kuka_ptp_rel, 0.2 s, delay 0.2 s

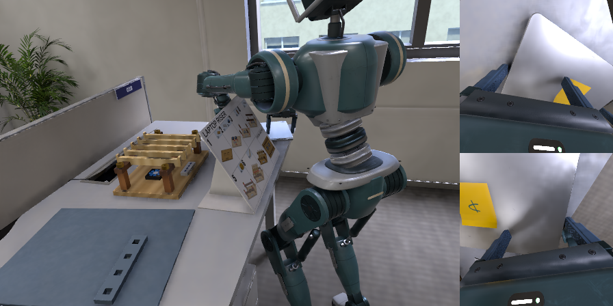R joints 69 32 -89 98 -108 74 -100, 440 -78 21, 3 14 -99, -21 -97 -15, 110. L joints 82 14 -106 49 105 -68 20, 588 101 26, -3 -16 -99, -20 -96 17, 110. Torso joints 346. Base. Camera -756 716 605, 83 -36 -43, -44 -89 -9

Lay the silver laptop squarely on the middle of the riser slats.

R: PTP_REL {A1 0.03, A2 -0.97, A3 0.10, A4 -0.90, A5 -0.06, A6 -0.13, A7 0.09}
L: PTP_REL {A1 -0.03, A2 -0.25, A3 0.21, A4 0.69, A5 -0.09, A6 0.05, A7 0.93}
L: GRIP(109.7)
